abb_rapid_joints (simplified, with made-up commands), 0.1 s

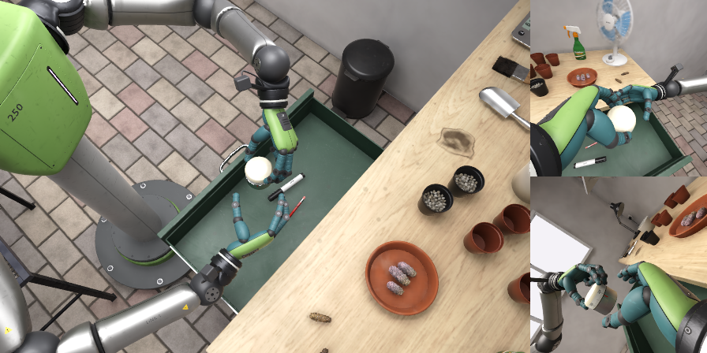R joints 61 41 -84 85 19 30 141, 578 -13 301, -26 96 10, 97 26 0, 87, tips 15 -4 124, 21 98 126, 4 99 125, -12 99 122, -28 101 104. L joints 61 37 -50 95 88 -64 29, 563 44 342, -31 -56 -77, -87 49 0, 54, tips 16 -12 124, 24 -80 125, 5 -82 125, -10 -43 56, -22 -42 51. Camera 685 -278 1124, -12 36 -92, 95 30 -1
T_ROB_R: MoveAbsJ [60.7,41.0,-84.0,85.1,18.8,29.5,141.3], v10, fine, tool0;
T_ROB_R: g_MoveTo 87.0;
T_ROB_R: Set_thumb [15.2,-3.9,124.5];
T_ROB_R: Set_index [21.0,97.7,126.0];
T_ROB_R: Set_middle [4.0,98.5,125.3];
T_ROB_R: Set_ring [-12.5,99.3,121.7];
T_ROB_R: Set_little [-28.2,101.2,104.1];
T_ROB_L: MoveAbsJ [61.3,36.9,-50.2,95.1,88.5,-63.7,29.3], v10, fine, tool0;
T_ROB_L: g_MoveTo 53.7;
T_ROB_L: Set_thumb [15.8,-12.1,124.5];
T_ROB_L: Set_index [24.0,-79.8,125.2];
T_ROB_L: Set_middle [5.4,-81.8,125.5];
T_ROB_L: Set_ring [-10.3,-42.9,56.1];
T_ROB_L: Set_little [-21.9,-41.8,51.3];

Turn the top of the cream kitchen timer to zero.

T_ROB_R: MoveAbsJ [59.7,39.1,-82.8,86.9,19.3,26.0,139.6], v200, fine, tool0;
T_ROB_R: g_MoveTo 76.9;
T_ROB_R: Set_thumb [15.2,8.5,125.4];
T_ROB_R: Set_index [21.0,92.6,126.4];
T_ROB_R: Set_middle [4.0,95.4,125.3];
T_ROB_R: Set_ring [-12.5,93.5,121.7];
T_ROB_R: Set_little [-27.7,94.8,107.2];
T_ROB_L: MoveAbsJ [61.4,36.9,-50.2,95.1,88.5,-63.8,29.3], v10, fine, tool0;
T_ROB_L: g_MoveTo 38.9;
T_ROB_L: Set_thumb [19.1,-49.2,115.4];
T_ROB_L: Set_index [21.7,-61.1,121.9];
T_ROB_L: Set_middle [5.5,-63.1,121.0];
T_ROB_L: Set_ring [-10.6,-42.5,55.6];
T_ROB_L: Set_little [-21.2,-40.9,52.1];
